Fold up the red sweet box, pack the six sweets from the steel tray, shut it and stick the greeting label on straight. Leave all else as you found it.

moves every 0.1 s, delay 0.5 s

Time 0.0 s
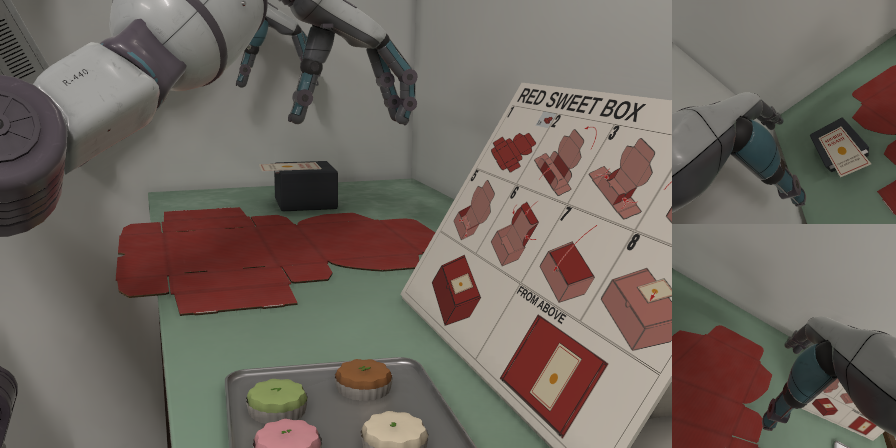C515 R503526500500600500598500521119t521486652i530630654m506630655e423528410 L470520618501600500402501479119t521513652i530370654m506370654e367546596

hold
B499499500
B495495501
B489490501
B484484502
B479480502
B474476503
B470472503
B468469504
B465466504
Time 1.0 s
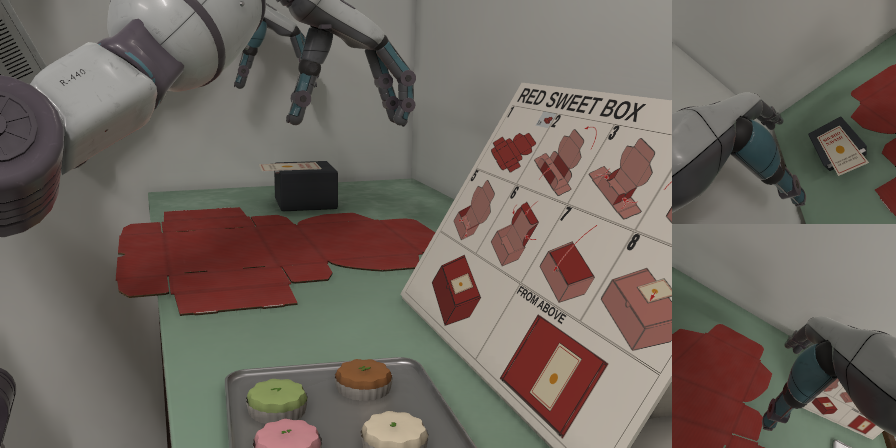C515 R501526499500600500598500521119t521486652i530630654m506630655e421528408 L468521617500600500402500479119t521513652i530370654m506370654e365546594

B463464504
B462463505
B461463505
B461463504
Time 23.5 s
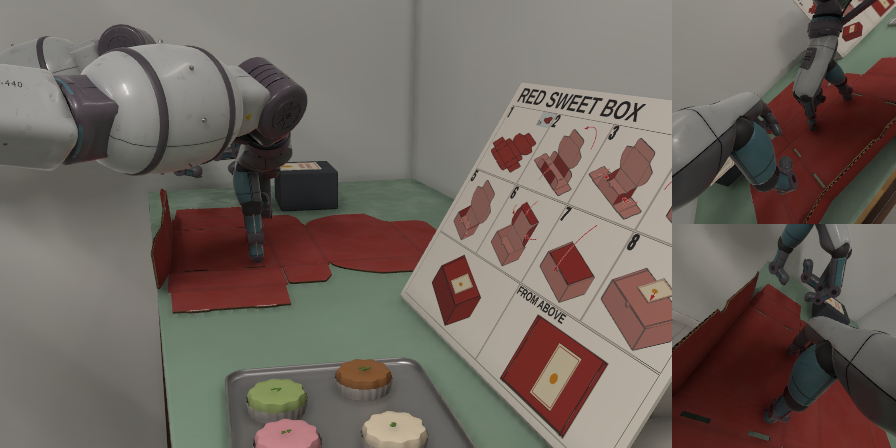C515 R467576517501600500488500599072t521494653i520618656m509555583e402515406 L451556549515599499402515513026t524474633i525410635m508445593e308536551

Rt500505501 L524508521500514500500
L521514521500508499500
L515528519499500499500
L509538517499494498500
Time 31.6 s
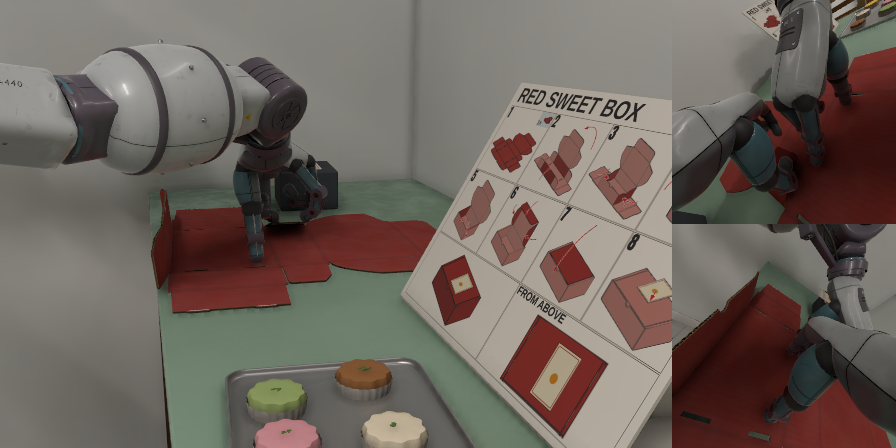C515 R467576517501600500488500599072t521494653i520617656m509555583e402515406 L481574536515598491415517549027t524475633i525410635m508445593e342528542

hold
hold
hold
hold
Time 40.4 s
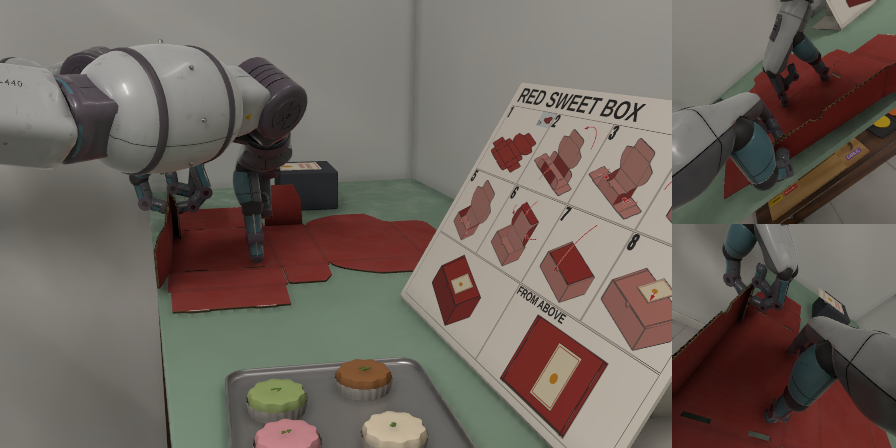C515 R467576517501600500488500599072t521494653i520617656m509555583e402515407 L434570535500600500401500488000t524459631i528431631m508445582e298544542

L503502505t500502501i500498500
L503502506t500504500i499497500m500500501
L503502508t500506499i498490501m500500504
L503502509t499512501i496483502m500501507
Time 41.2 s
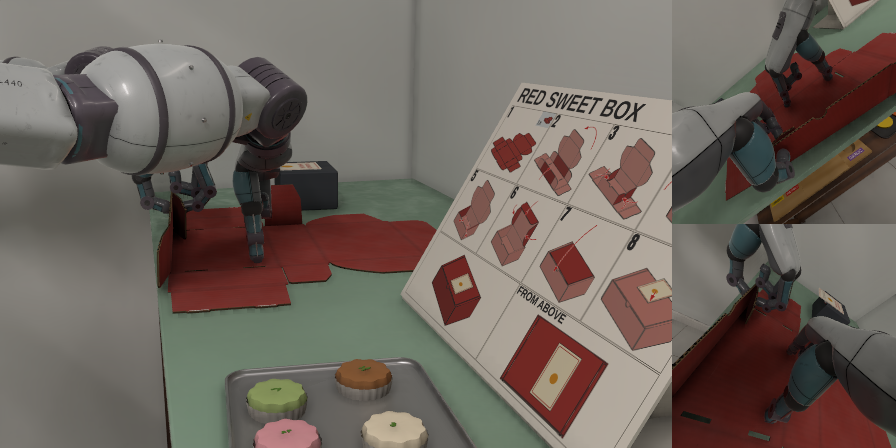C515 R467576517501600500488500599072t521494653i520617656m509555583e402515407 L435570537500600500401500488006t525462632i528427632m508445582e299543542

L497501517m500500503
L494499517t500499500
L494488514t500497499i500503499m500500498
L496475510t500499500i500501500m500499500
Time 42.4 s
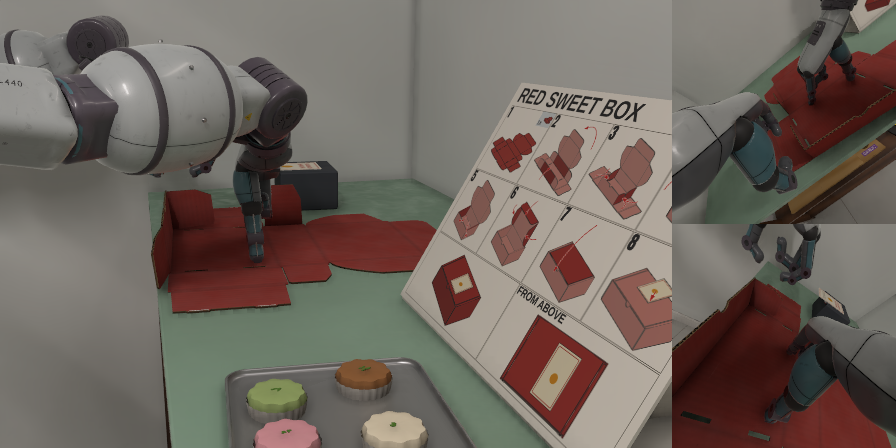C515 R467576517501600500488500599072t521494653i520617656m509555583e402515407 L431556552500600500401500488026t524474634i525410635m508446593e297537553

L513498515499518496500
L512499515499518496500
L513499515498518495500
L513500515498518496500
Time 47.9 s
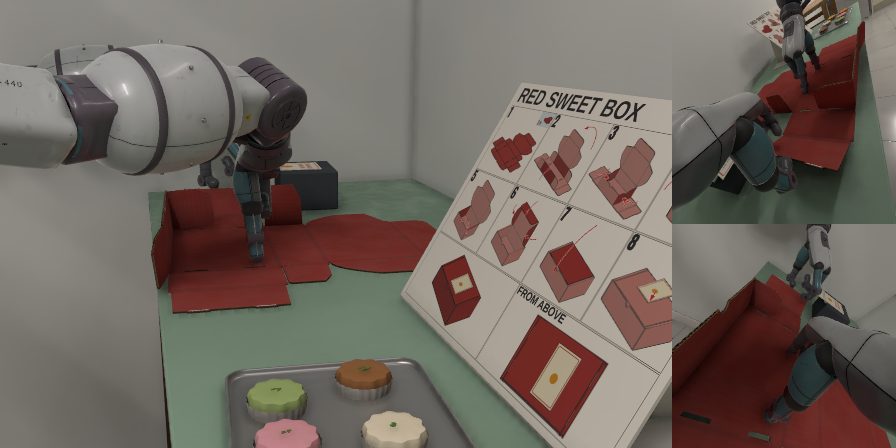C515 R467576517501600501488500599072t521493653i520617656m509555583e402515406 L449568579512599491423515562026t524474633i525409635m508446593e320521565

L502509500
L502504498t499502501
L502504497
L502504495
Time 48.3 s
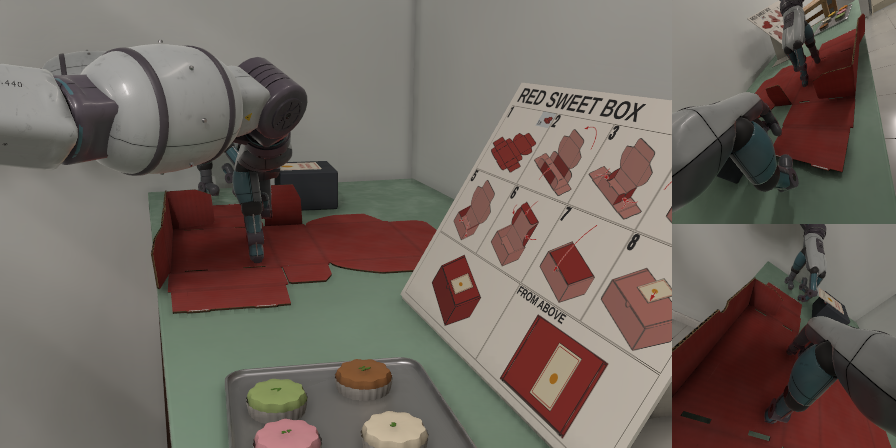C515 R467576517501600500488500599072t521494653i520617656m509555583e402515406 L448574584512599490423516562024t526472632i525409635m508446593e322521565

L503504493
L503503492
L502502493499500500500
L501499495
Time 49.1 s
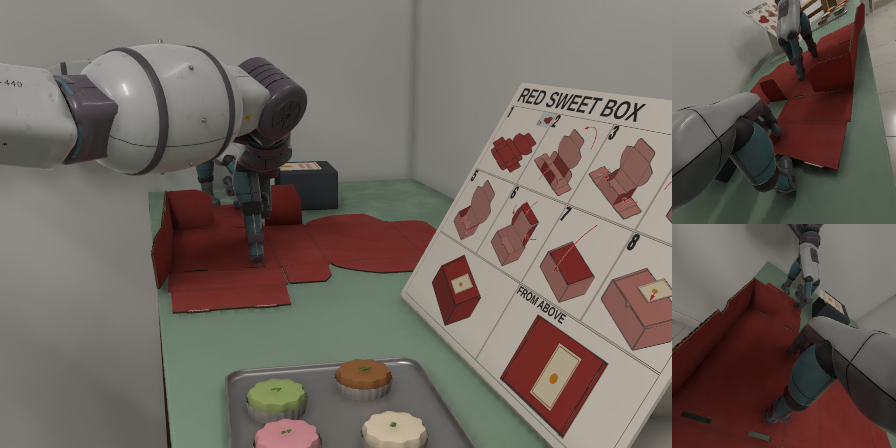C515 R467576517501600500488500599072t521494653i520617656m509555583e402515406 L449579582512599491423515562026t524474633i525409635m508446593e322522563

hold
Lt502499499
hold
L502501499t503499499
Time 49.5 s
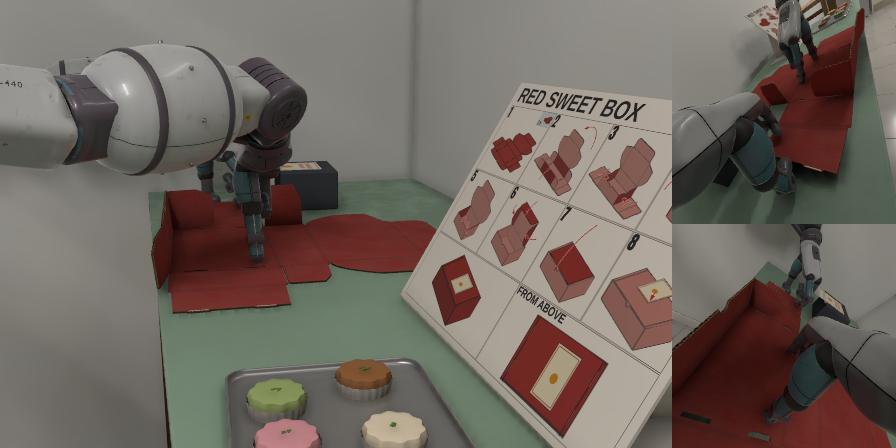C515 R467576517501600501488500599072t521493653i520617656m509555583e402515406 L449576581512599490423516562027t523475634i525409635m508446593e322522564

L502496498
L502491496
L502487495t502499500
L502485493
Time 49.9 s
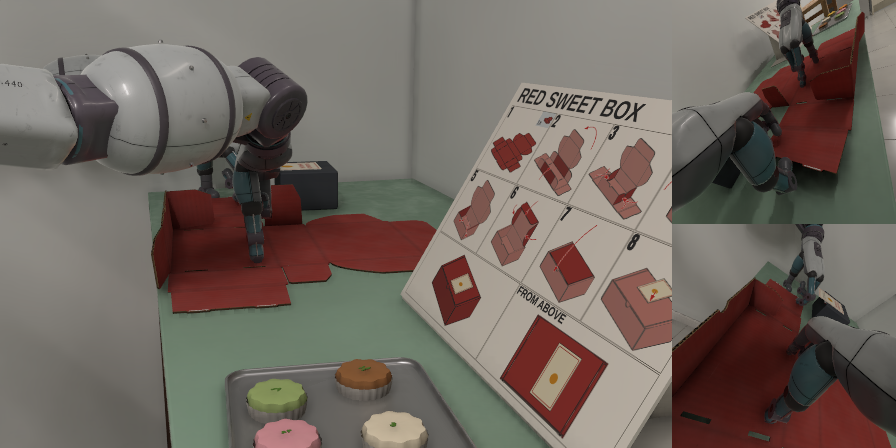C515 R467576517501600501488500599072t521493653i520617656m509555583e402515406 L449575580512599490423516562027t523475634i525409635m508446593e321522564

L503482491
L504481489
L504479487
L505479484
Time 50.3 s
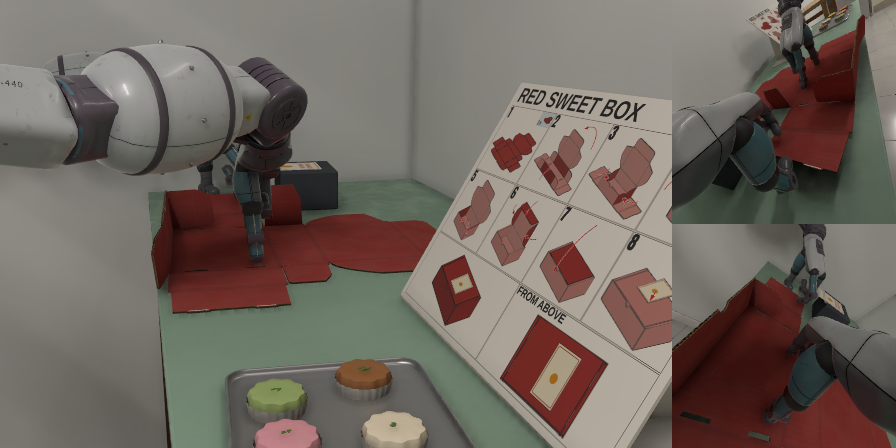C515 R467576517501600501488500599072t521493653i520617656m509555583e402515406 L449572580512599490423516562027t524475633i525409635m508446593e321522565

L505480481
L506481479t501499500
L506482476
L507485474
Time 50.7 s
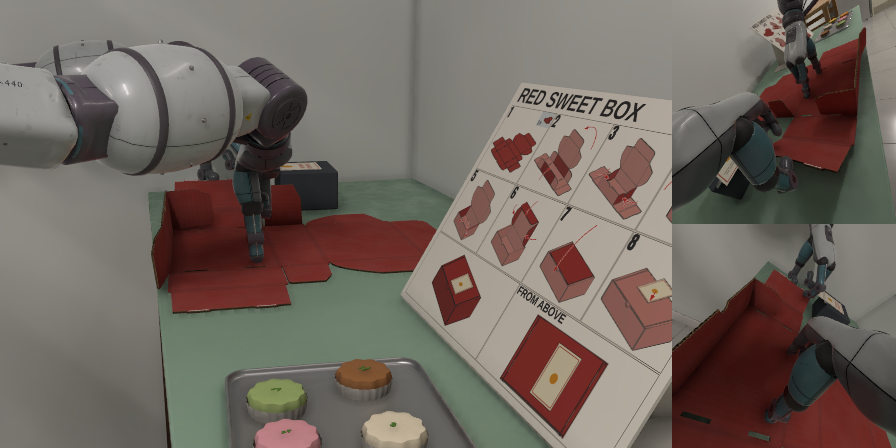C515 R467576517501600501488500599072t521493653i520617656m509555583e402515406 L450564577512599490423516562026t525474633i525409635m508446593e320521566

L507488473
L508489472t500499500
L508489472t499500500
L507491472
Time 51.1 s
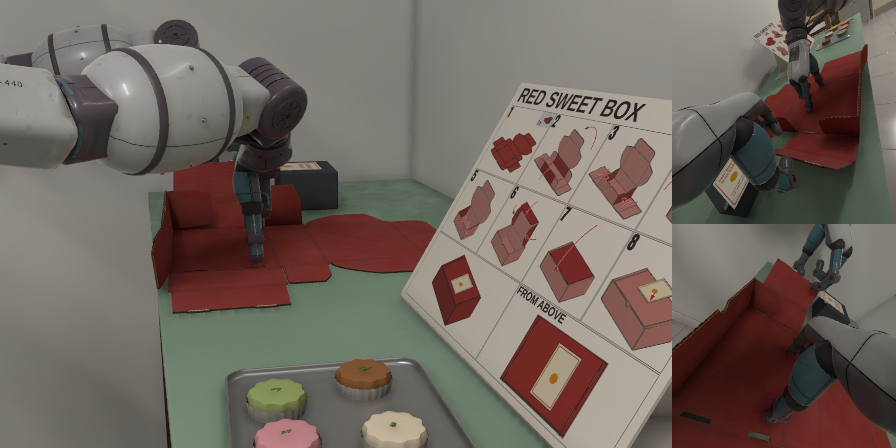C515 R467576517501600500488500599072t521493653i520617656m509555583e402515406 L451555569512599491423516562026t525474633i525409635m508446593e320521566

L507496471
L508501472
L507505474
L506506480
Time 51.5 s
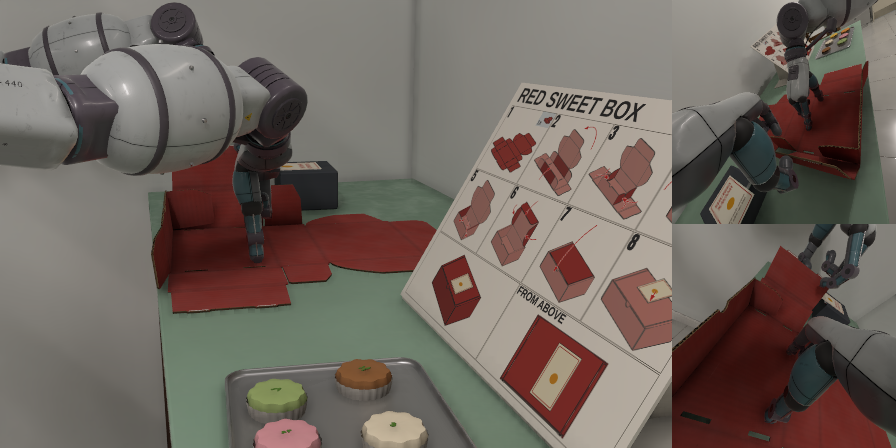C515 R467576517501600500488500599072t521493653i520617656m509555583e402515406 L453548558512599490423515562026t525474633i525409635m508446593e321522565

L502503497
L499498515
L496493530t501500500
L494490537
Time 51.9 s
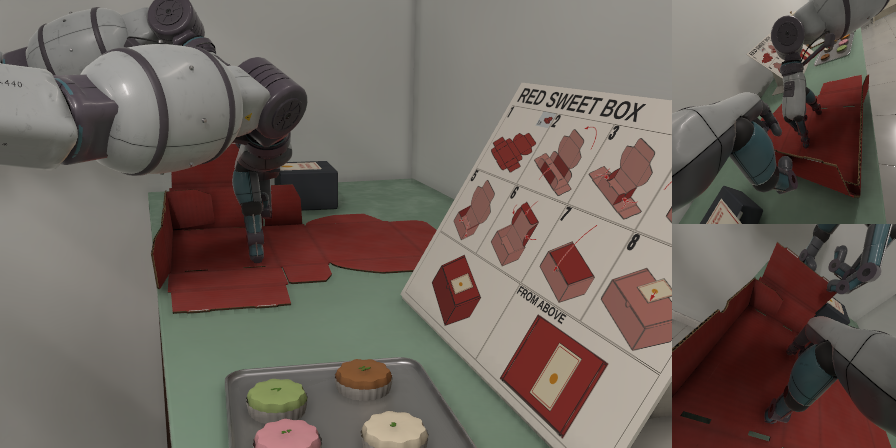C515 R467576517501600501488500599072t521493653i520617656m509555583e402515406 L456545545512599490423516562026t524474633i525409635m508446593e324524561

L493488543
L494489542
L497493528
hold
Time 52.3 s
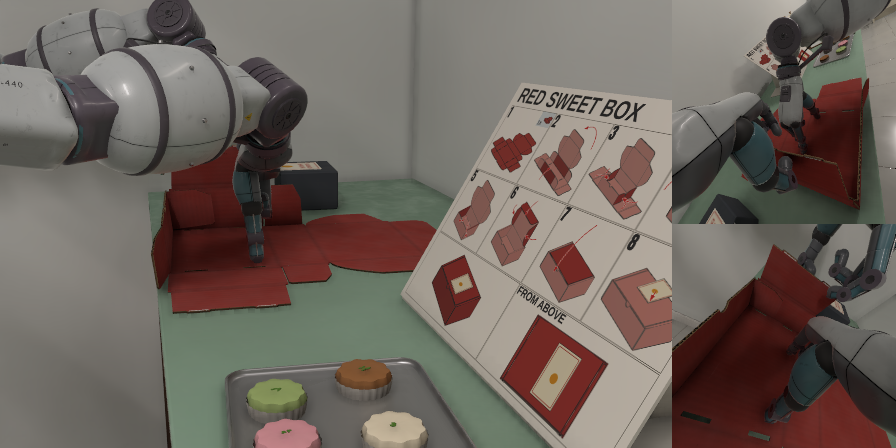C515 R467576517501600500488500599072t521494653i520617656m509555583e402515406 L456545543512599490423515562026t524474633i525409635m508446593e324524561

L501503501
hold
Lt499500500
hold
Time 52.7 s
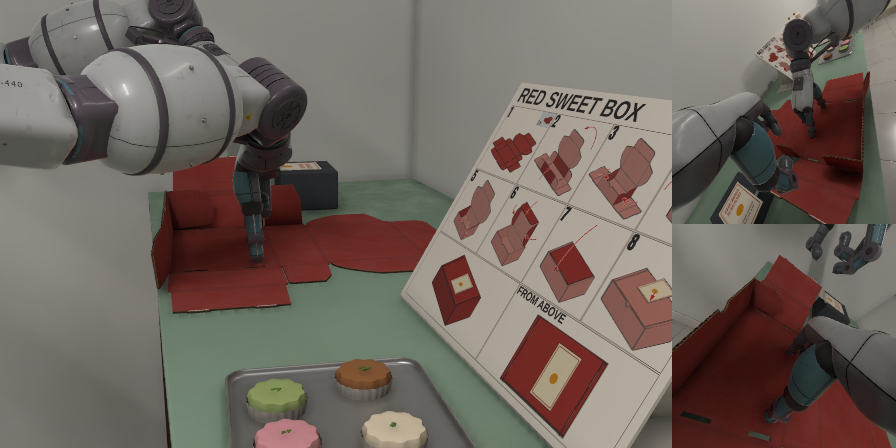C515 R467576517501600500488500599072t521494653i520617656m509555583e402515406 L453540560513599490423516562026t525474633i525409635m508446593e322519567

L502502501
hold
hold
hold
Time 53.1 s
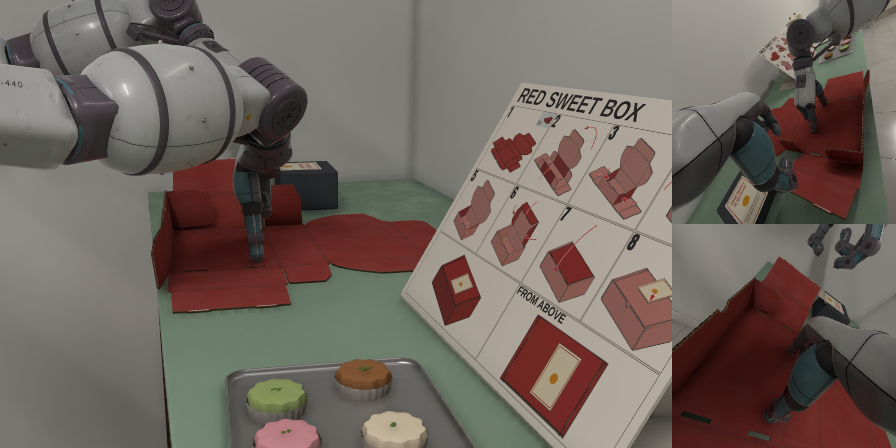C515 R467576517501600500488500599072t521493653i520617656m509555583e402515406 L452539562512599490423516562026t525474633i525409635m508446593e322518568

Lt500501502i500499503m500500501
Lt501506510i499491512m499499514
Lt501519518i501476518m498487538
Lt501529517i503470514m498452555
Lt500532507i505477505m498429542
Lt497520500i505490501m499441519
Li503496499m500471502
Li501497499m500491499
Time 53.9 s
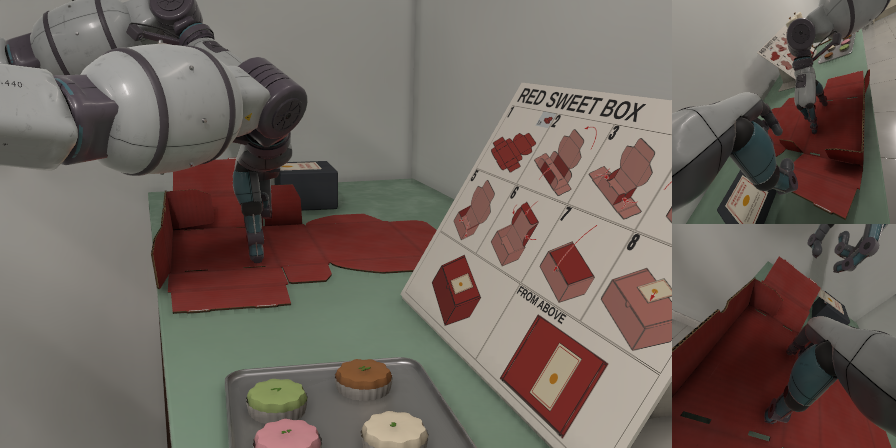C515 R467576517501600501488500599072t521493653i520617656m509555583e402515406 L453539562512599490423516562034t524478641i524402645m508446603e322518568

Lt499501500m500497500
hold
R499510498 Lt500497501i500508501m500505500
R499502498t500502501i501504499m500500504 Lt500493501i500512501m500509500
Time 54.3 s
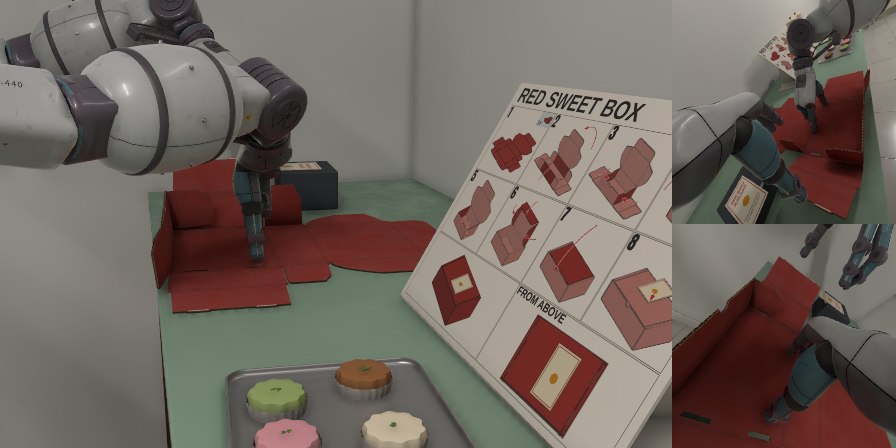C515 R467576517501600501488500599072t521493653i520617656m509555583e402515406 L453539562512599490423516562118t523513652i529373654m505375655e322518568

R499493498t501498500i502507498m500500508 Lt500490501i500513501m500511500
R499485499t501496500m500500509 L501501501t500490500i500506500m500510500
R500474500t500503500i500503499 L499500499t500490500i500505500m500510500
R499467499t500508500i499499499 L498501497501501501500t500495500i500505500m500505500
R500466496500502501500t500510500i500496499 L499502490502504502500t500494500m500505500
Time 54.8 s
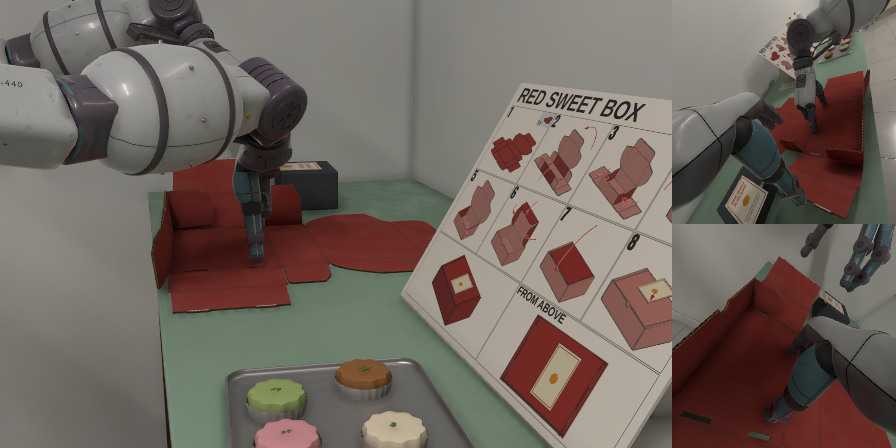C515 R467576517501600500488500599072t521494653i520617656m509555583e402515406 L453539562512599490423516562119t522513652i530373654m506371655e322518568

R504470491501505501500t500509499i500497498e506495484 L499501479503508503500t500494500i500504500m500502500
R508479484503509500500t500509500 L498501468505511505500t500499500i500501500m500501500
R511489477504514500500t500509499i500496499 L498499462506514506500t500499500m500501500
R512496472504516500500t501509495i500493500 L499503458505514506500i500499500
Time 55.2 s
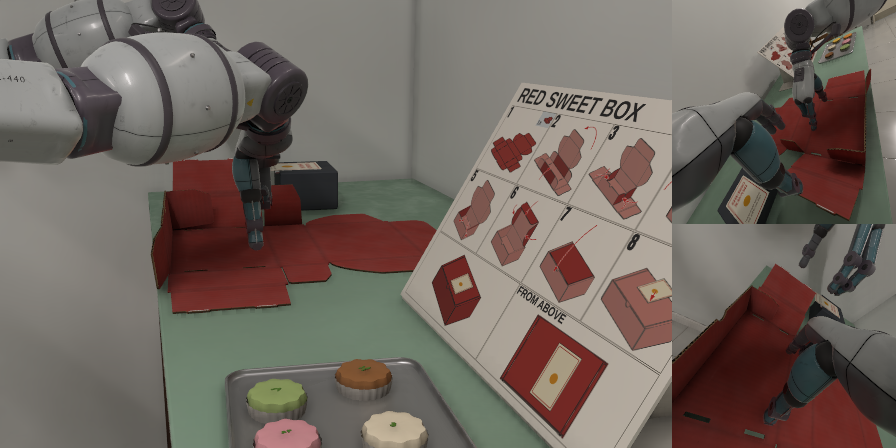C515 R467569516501600500488500599073t521493654i522618656m509554592e403514404 L453539562512599490423516562094t522500653i530386655m506385654e322518568

R513498471505517500500t502510488i500490496 L502510458504512505500
R513498472505517500500t502510483i501490490 L504521461502510503500
R513499473505517499500t501505489i502491485 L506529464501508501500
R515500473504517499500t501505492i503492485 L505537473500505501500
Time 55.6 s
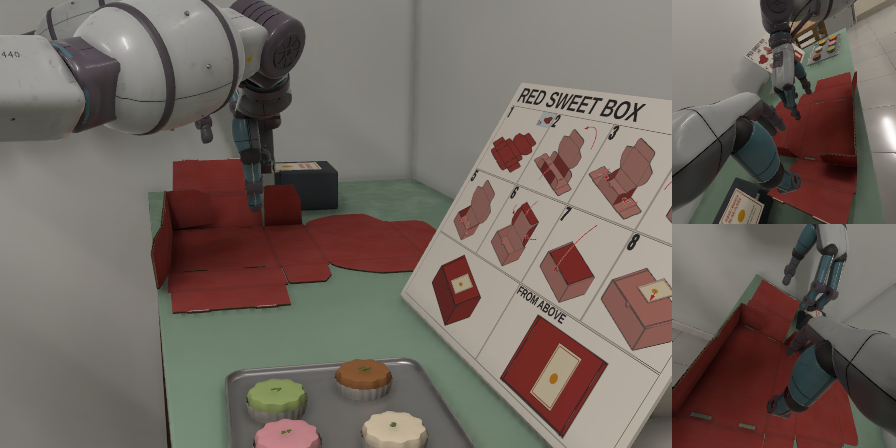C515 R469555513501600502495498600057t521506653i522612655m509554593e405513397 L452539555507600494429509570084t522494653i530391655m506389654e325517568

R519503473503515499500t500507496i499500503 L502543484499503500500
R525509475502513499500t501512495i500495505m500500497 L500546494
R528515480501510500500t500500499i501497495m500500501 L499547498
R526519484500506500500i501500492m500500501 L499541500500500500500
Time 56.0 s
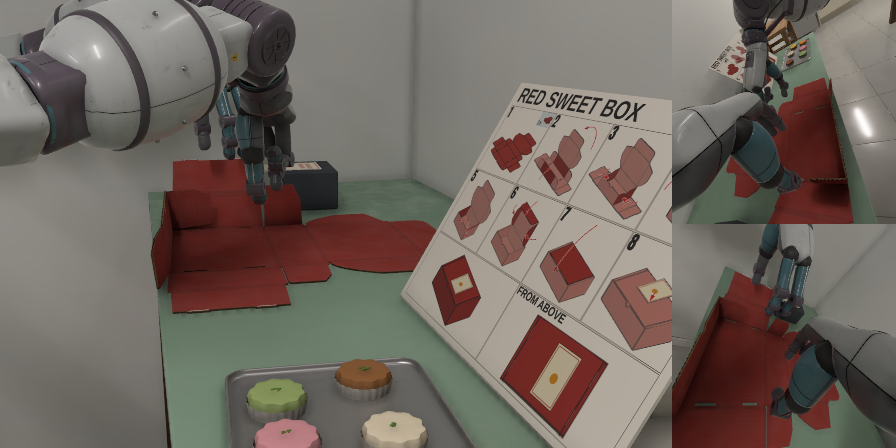C515 R474553501502600508520491598037t523520642i522600650m509554593e401518384 L453543537500600500443500582083t522494653i530390655m506390654e333517563

R519520490500503499500i501502494 L500532500
R511520493t500501500i500501501 L500524500
R507519495501500499500t500507498i500494500m500500497 L499521500
R506520495t500499500i500498499m499500500 L498515501501500500500
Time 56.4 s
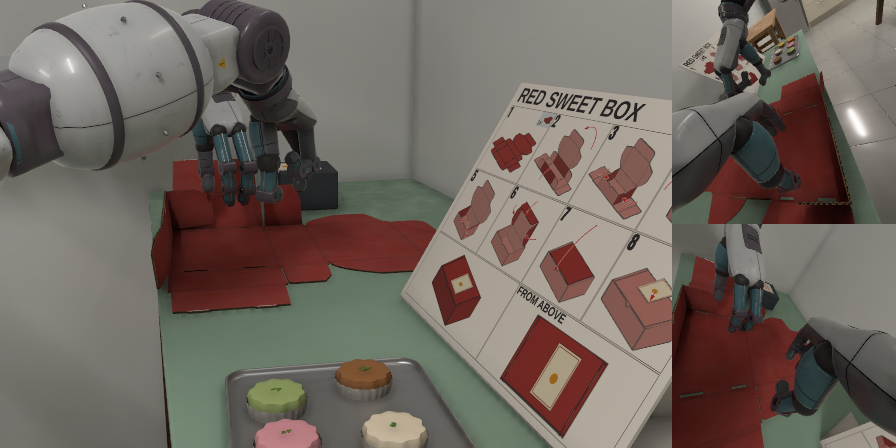C515 R483554490506599513541486590025t524529633i523594645m509555592e398522376 L454560529500600500447500585083t522494653i530390655m506390654e334522557

R506525497t500501500i500499499m500500499 L498516501t499500500
R506529499t500497501i500501499m500500502 Lm500499501
R505531500t500498500i500501499 Lm500498501
R503530500
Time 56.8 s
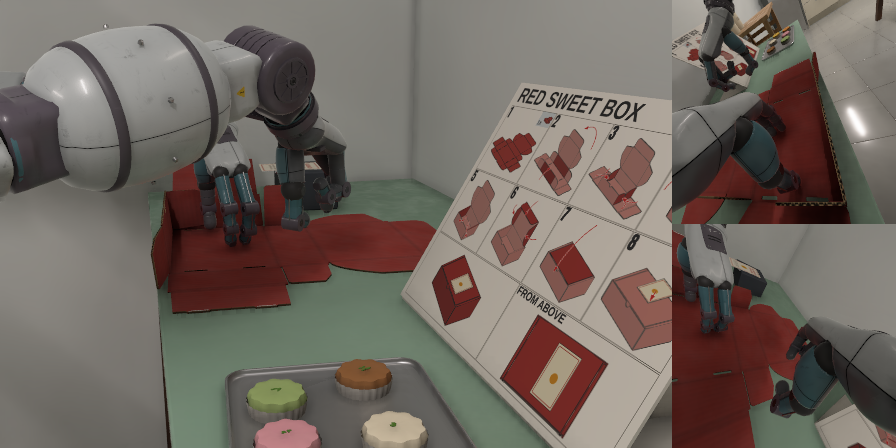C515 R492562485507599513547486587027t524526633i525592636m509554593e398522376 L454574529500600499448501585083t522494653i530390655m506390654e333525554

R502524501
R503515502 Lm500497502
R502507501 Li501499501
Rt500499501 Lt500499501
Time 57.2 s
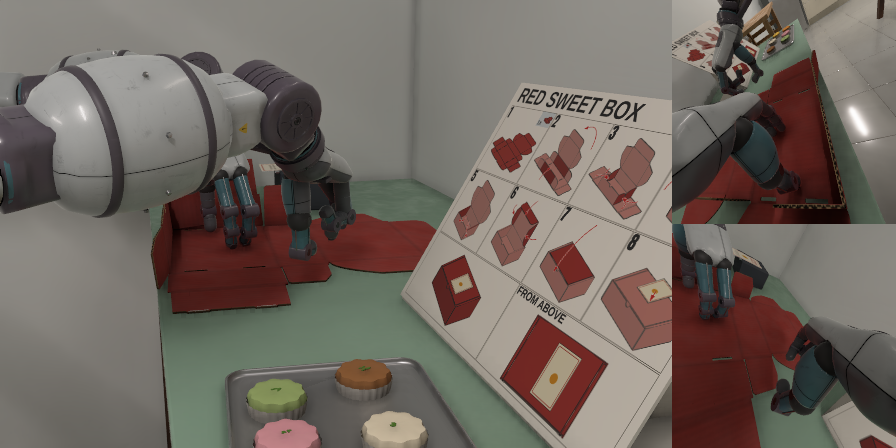C515 R494571483507599514547485587023t524528633i525589636m508554592e396523378 L454574529501600500447501585083t521495653i529390654m506391654e333525553

R502506501t500498502
Li501499500
R502504503t500498503 Lm500497501
R501502506 Lm500496501
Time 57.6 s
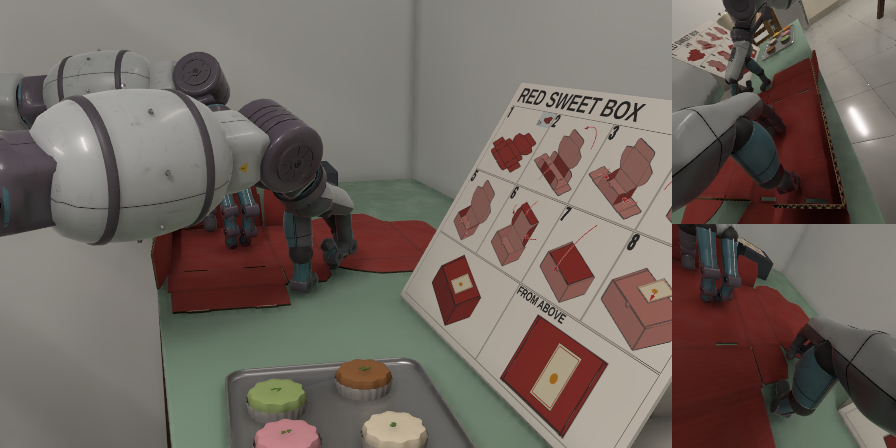C515 R494580483507599514547485587026t524526632i525590635m508554593e395525380 L454574529501600500447501585083t521495653i529390654m506391654e333526553

R501501509t500498503
R500502512t501498502 Lt500501500
R500503512
Rt503501500 Li502498500
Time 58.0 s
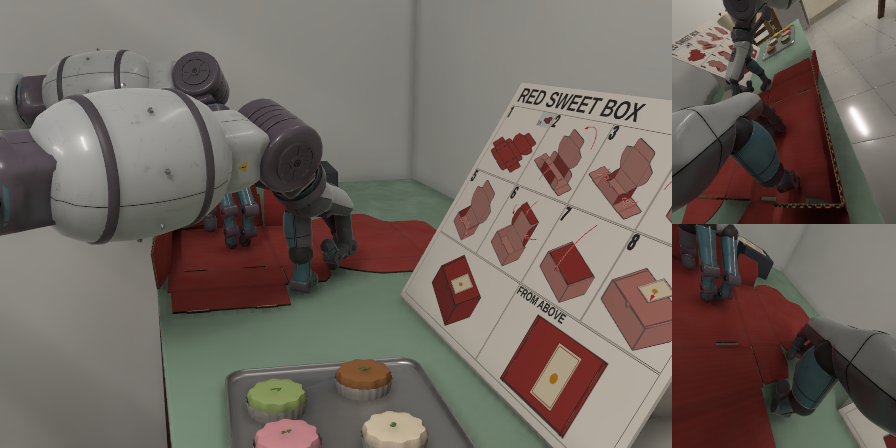C515 R494580483507599513547485587025t524527632i525590635m508554593e395525380 L454574529501600500447501585083t521494654i529390655m506391654e333526553

Rt505502499 Li502498500m500495502
Rt505503499 Li502498499
Rt506504498 Li501498499m500494502
R500501505t506504498
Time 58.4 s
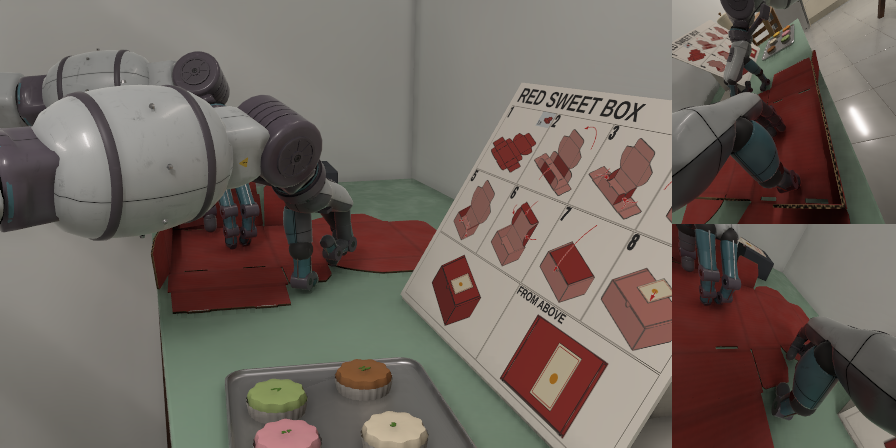C515 R494579484507599513547485587029t521523635i525590635m508554593e395525381 L454574529501600500447501585083t521494654i529391655m506391654e333526553

R501495501t507505498 Lt500499500i499501501m500493502
R502490501 Li499501501m500492502
R501488503501501500500t506504498
R500489505t505504498 Li499501500
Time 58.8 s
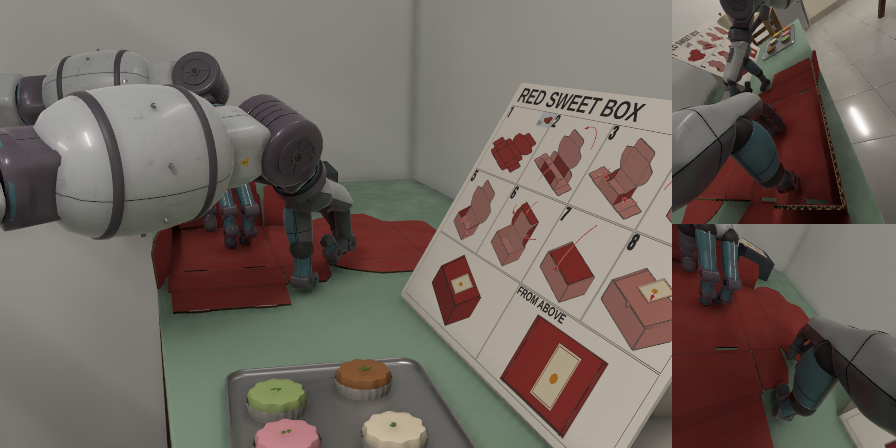C515 R494579485507599513546485588030t521523635i525590635m508554593e396525381 L454574529501600500447501585084t521495653i531389654m506392654e333526553

R499489507
R500492507 Lm500492502
R500498505
R501504500 Li500501499
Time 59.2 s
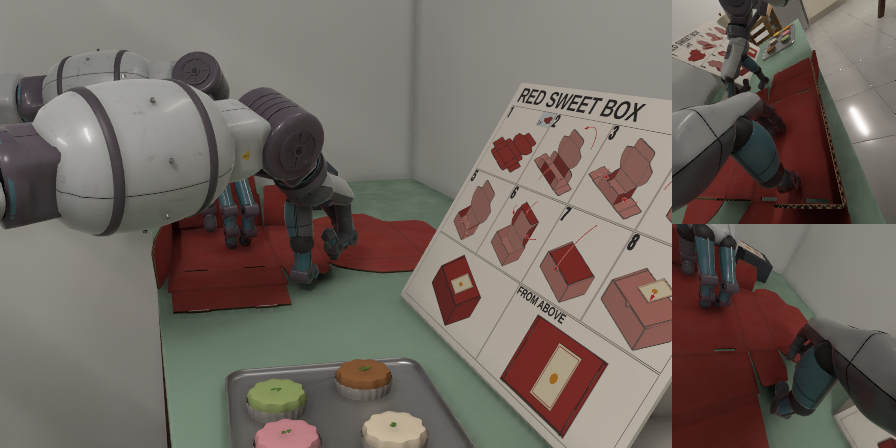C515 R494576484508599513546485587027t524525634i525590635m508554593e396524380 L454574529502600500447501585084t522494653i530389655m506391654e332526554

R503509491t502501501 Lt499500499m499491501
R504516488
R504521491t498499501 Lt499500500i500499501
R502519497t497498500
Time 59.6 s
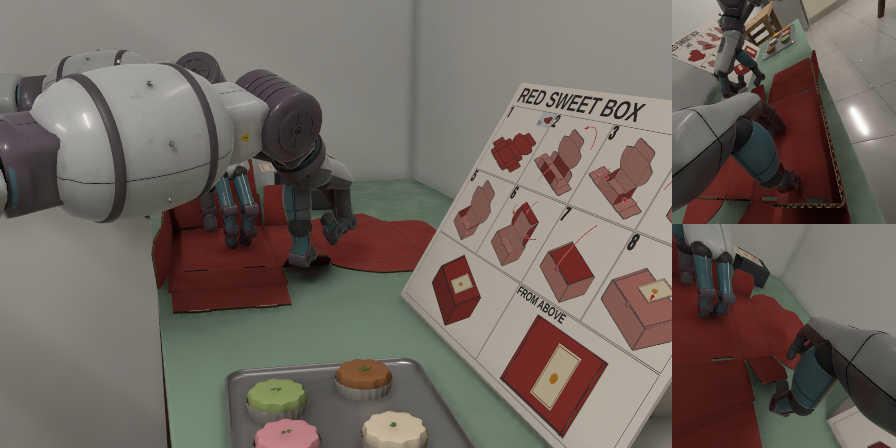C515 R494572485508599514546484587025t526527632i525590635m508554593e396524379 L454574529502600500447501585084t522494653i530389655m506391654e332526554

R502512500t497498500
R502506502 Lt499501500
R501503503 Lm500492502
R501502505
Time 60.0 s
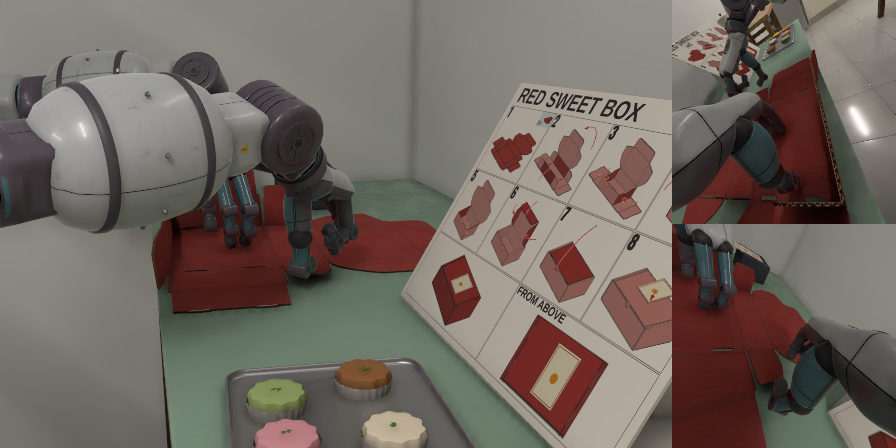C515 R495576482508599514546484587024t528528633i525590635m508554593e396524378 L454574529502600500447501585083t522494652i530390654m506390654e332526554

R500503507
R500503508 L499516500t498502501
R500502508 Li500499499
R501499507
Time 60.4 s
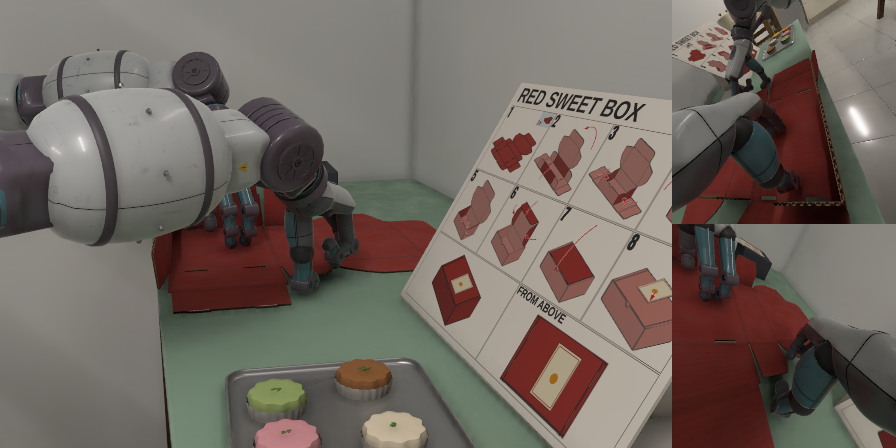C515 R495580481508599514547484587026t525526633i525590635m508554593e395525378 L454574529501600500447501585083t522493653i530390655m506389654e332526554

R501496505
R500491505
R500488505
R500486508 Lt498502499
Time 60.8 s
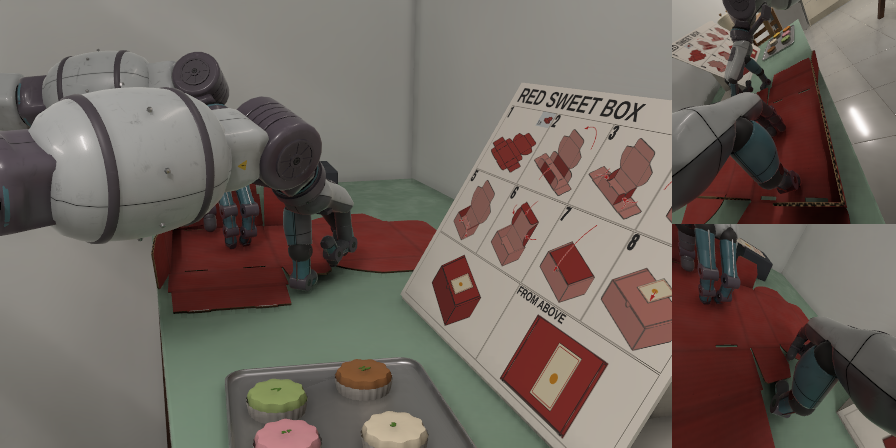C515 R494579484508599514547484587026t525526633i525590635m508554593e395525380 L454574529501600500447501585083t522494653i530390655m506390654e332526554

R500483511
R499481515t501501500
R498481520 Lm499490502
R497485524
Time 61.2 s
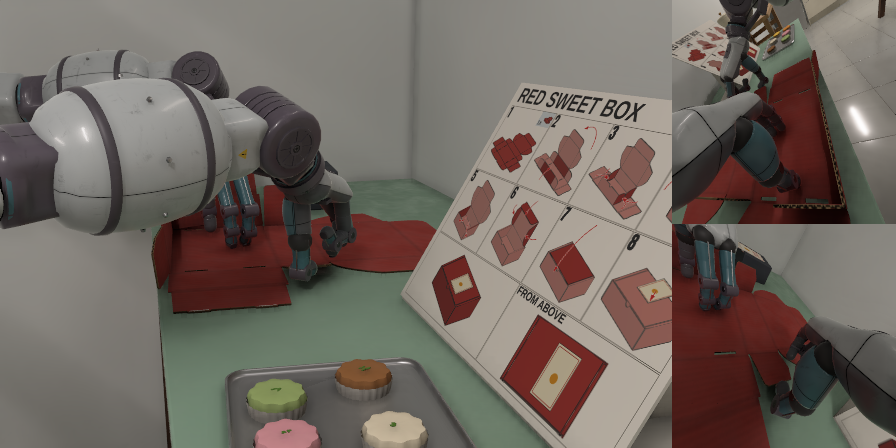C515 R494576485508599514547484587027t524525633i525590635m508554593e395525380 L454574529501600500447501585083t521494654i530390654m506391654e332526554

R497490526
R498495521
R500499511
Lm499490501
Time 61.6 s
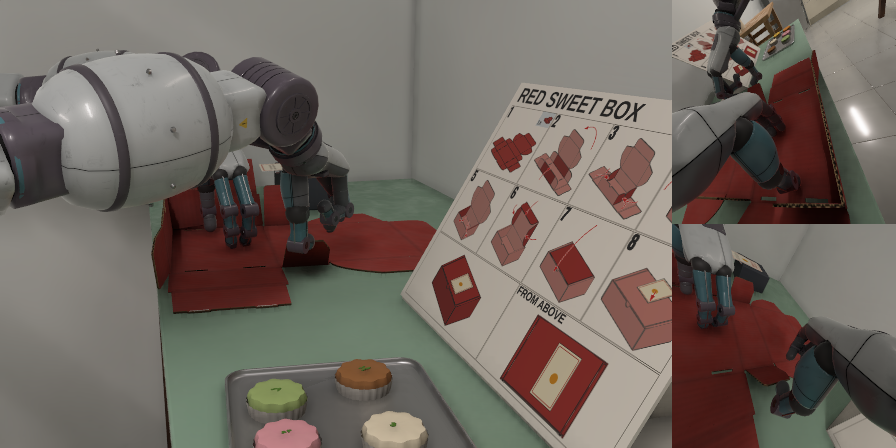C515 R493567490508599514547484587027t524526633i525590635m508554593e397523381 L454574529502600500447501585084t521494653i530390654m506390654e332526554

hold
hold
hold
Rt500499500
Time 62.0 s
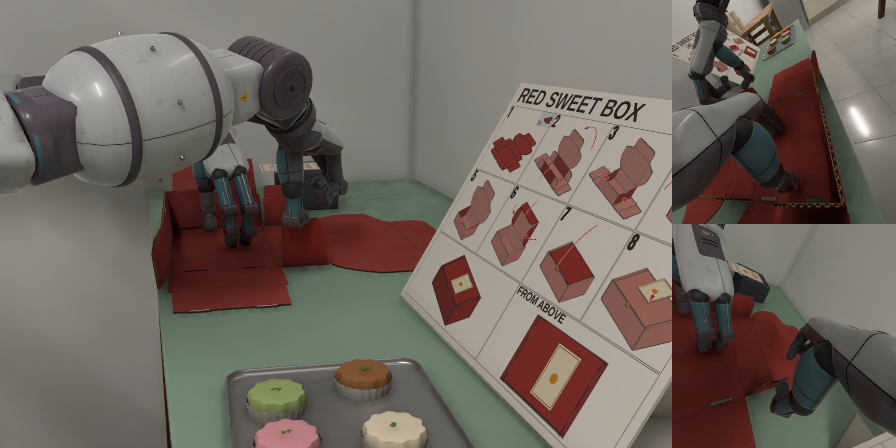C515 R491563499508599514547484587026t524526633i525590635m508554593e398522388 L454574529502600500447501585084t521494653i530390654m506390655e332526554

R503504502 Lm500489502
R504505503
hold
hold
R501503503t500501500
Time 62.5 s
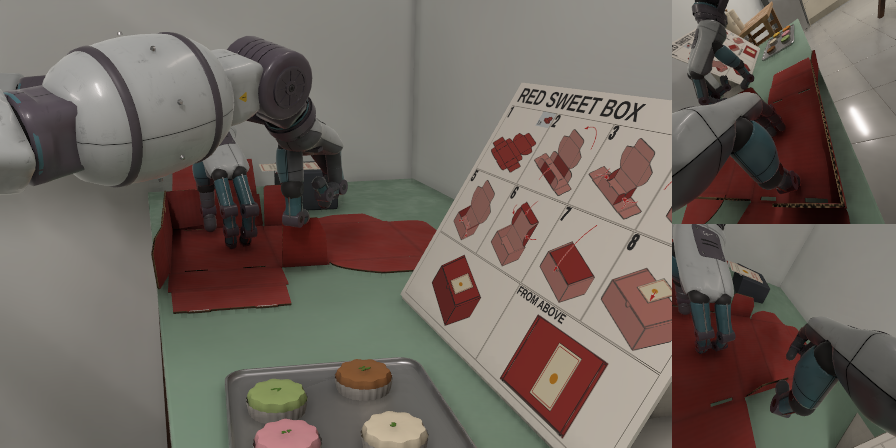C515 R491563499508599514547484587026t524526633i525590635m508554593e398522388 L454574529501600500447501585084t521494653i530390654m505390654e332526554

R499504513 Lt499503501
R497506524
R496510529
R497514526
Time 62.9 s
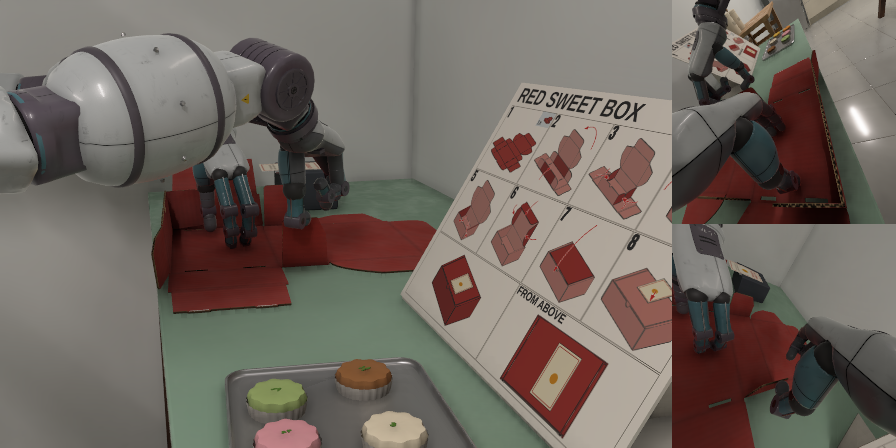C515 R492563499508599514547484587027t524525633i525590635m508554593e399521389 L454574529501600500447501585084t521494653i530390654m506390654e332526554

R497518523 Lt499505499i500501500m500493501
R498519518 Lt500500499i500503501m500500501
R499520513 Lt500496500i500506501m500502500
R501519510 Lt500493500
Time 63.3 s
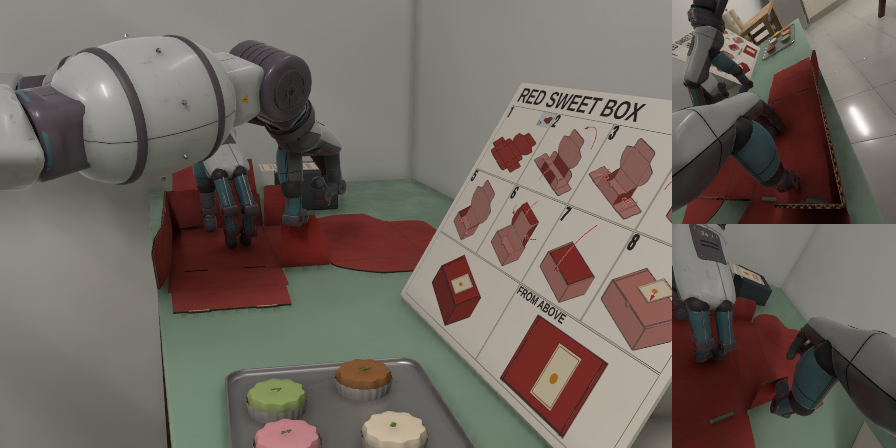C515 R490564506507599514547484587026t524526633i525590635m508554593e399521392 L454574529501600500447501585083t521494654i530390654m506390654e332526554

R501517507 Lt500495500i500503500
R501513505 Lt500497500i500502500
R501509503 Li500501500m500500501
Lt500498500
